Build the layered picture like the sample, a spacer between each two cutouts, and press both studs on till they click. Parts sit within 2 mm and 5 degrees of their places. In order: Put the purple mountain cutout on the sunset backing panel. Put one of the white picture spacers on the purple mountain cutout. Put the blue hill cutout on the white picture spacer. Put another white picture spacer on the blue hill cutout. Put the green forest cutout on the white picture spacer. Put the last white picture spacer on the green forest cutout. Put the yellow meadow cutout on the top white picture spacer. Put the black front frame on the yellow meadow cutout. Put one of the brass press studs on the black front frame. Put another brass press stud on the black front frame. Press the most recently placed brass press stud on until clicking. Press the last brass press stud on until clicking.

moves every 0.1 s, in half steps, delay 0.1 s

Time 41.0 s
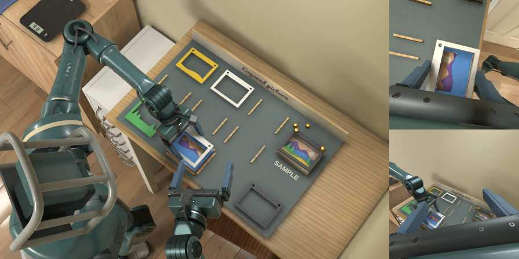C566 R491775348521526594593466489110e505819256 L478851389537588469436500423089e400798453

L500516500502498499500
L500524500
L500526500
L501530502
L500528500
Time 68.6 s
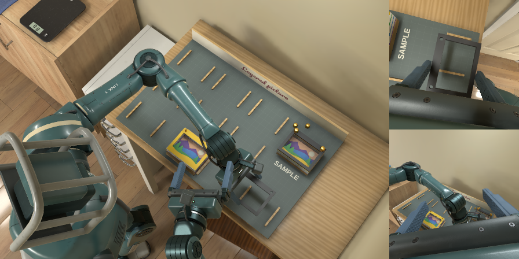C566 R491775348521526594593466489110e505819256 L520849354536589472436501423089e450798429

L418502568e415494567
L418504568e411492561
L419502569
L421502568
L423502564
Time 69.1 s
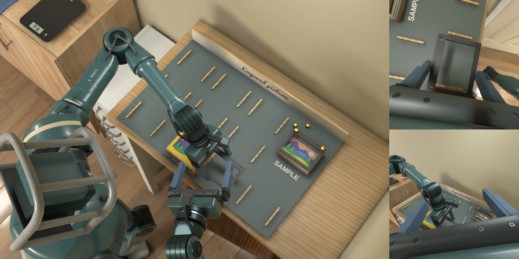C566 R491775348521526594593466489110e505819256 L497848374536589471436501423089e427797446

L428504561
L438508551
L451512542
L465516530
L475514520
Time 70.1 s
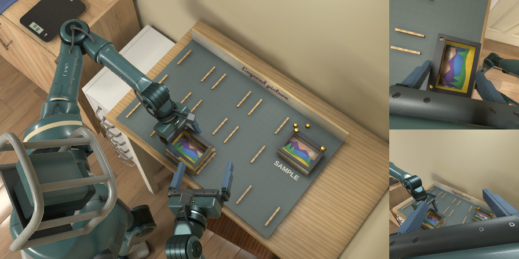C566 R491775348521526594593466489110e505819256 L476851391535589471436501423089e397798453

L500504500
L500510500
L498514501
L500516503
L500516500
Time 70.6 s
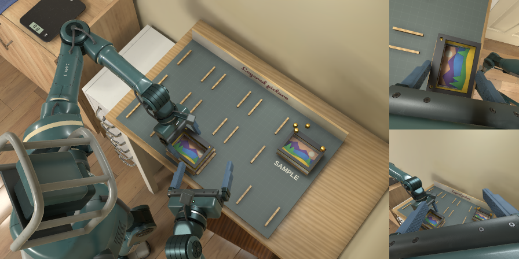C566 R491775348521526594593466489110e505819256 L476853391535589471436501423089e397799453

L500516500
L500510500
hold
hold
L500500500500500500513
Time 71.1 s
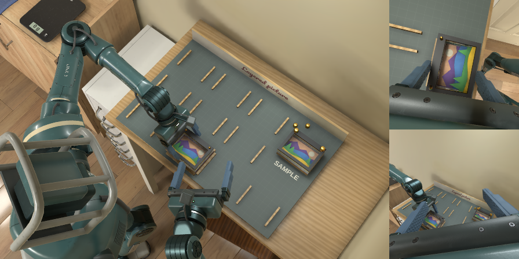C566 R491775348521526594593466489110e505819256 L476856392536589471436501423089e397800453

hold
hold
hold
L500496500
L501480502
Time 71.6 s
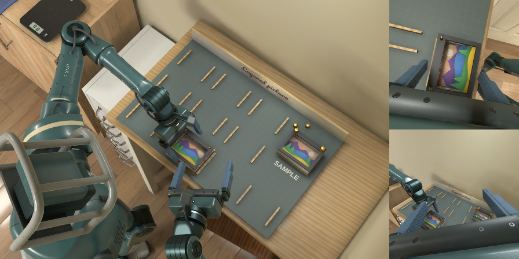C566 R491775348521526594593466489110e505819256 L476856392536589471436501423102e397800453

L506464508500500500460
L525460532501498502460e504478502
L543464558502494503460e509482499
L556474576502494503460e517490500
L560488585503494505460
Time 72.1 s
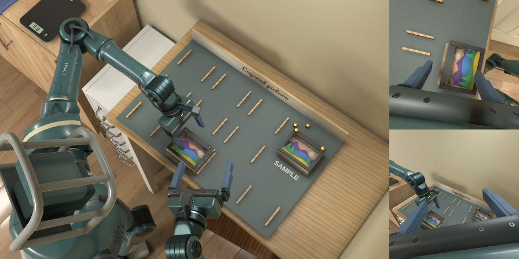C566 R491775348521526594593466489110e505819256 L480848398535590473438501422080e398796453

L565494589503492505467
L565496589502492503500
L565500589504492502500
L565504589505492504500
L565506589503494505500
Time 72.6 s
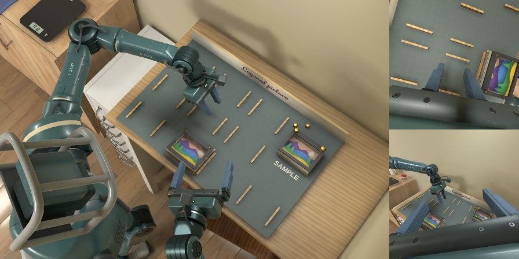C566 R491775348521526594593466489110e505819256 L497846421533591477443500418038e406796453

L564510587503494505500
L558510582504492502500
Re500500500 L551510572504492502500e553496482
L538508554504496502500
L527504535503498500500
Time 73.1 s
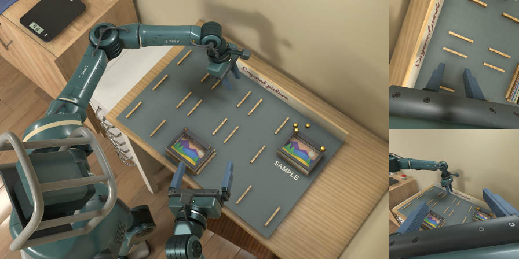C566 R491775348521526594593466489110e505819256 L513848443531593481448500415038e421797449

L513504518503498500500
hold
L500500500
hold
B500500499
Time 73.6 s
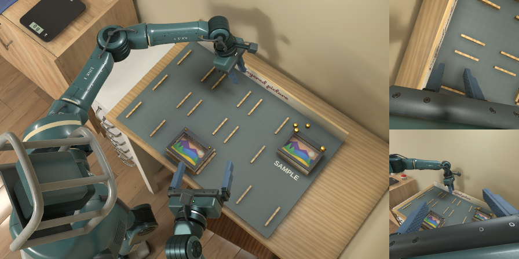C566 R491775348521526594593466489110e505819256 L516849448530594483449500414038e425797447

B500500490
B500500473
B500500455
B500500443
B500500438
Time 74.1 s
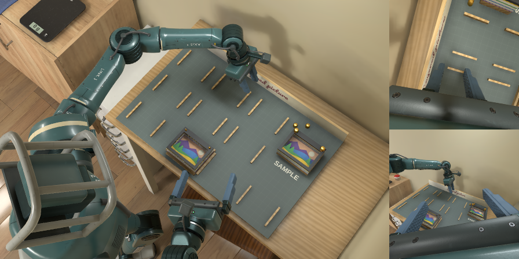C566 R494775339530526592592466480110e500819249 L528849437529594480441501419038e434797445

B500500439
B500500447
B500500462
B500500481
hold
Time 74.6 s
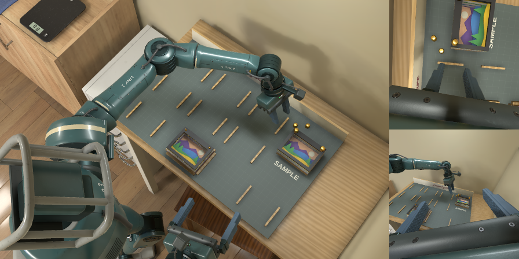C566 R496775321546526585587466463110e484819230 L548849411524594475427501431038e459797435

hold
hold
hold
L511512502500500500492
L522524504
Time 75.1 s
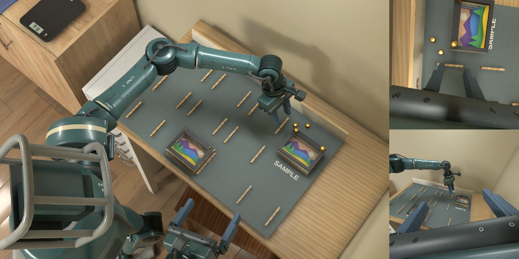C566 R496775322546526585587466463110e484819229 L548849411524594475427501431038e460797435

L533538506500502500500
L541544506
L538544505500502500500
L531538502
L523532501
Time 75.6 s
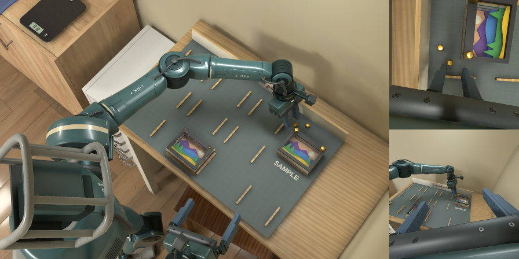C566 R496775322546526585587466463110e484819229 L557859412524594475426500433030e468801427

L513528498
L506522498
L503514500
hold
L500502500
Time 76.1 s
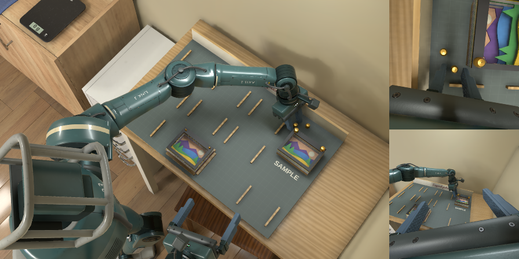C566 R496775322546526585587466463110e484819229 L560865412524594475426501432030e472805421

L499500498500500500479
hold
L500500500
hold
hold
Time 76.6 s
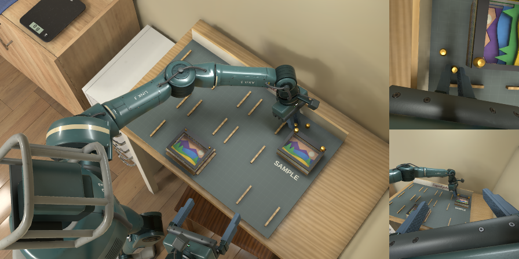C566 R496775322546526585587466463110e484819229 L560865412524594475426501432014e472805421

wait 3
L500480500
L500458500
L500430500
L493420500
L464436498500498500500
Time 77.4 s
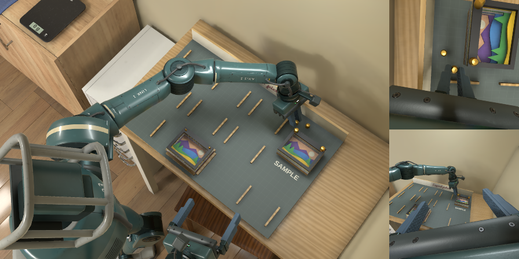C566 R496775322546526585587466463110e484819229 L560857412524594475426501432014e472801423

L432466497500496500500
L410488497500496500500
L396496495498496501500
L391500494498494501500
L391502494498494501500
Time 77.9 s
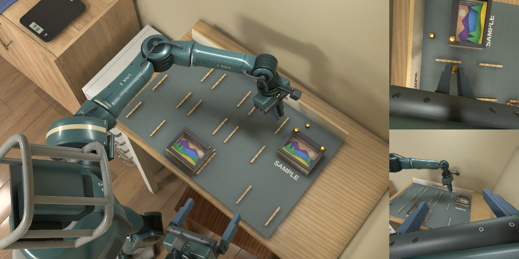C566 R496775322546526585587466463110e484819229 L542848411525594476428501430014e454796439

L391502494500494503500
L391502494500494503500
L389502495498494501500
L389502495498494501500
L389502495501494502500
